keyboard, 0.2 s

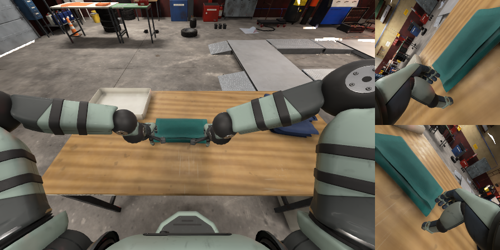R 90 504 339, -1 100 1, 0 -1 100, 55, tips 13 6 105, 18 73 106, 3 73 105, -10 74 102. L -158 504 347, 0 100 2, 1 2 -100, 55, tips 12 -6 105, 17 -73 105, 3 -73 106, -10 -74 102. Base. Head 0 50. Camera 1378, 0 77 64, 100 0 0

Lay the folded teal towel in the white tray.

R> a5 f3 w12 i2 z8 L> d3 f3 w12 i2 z8
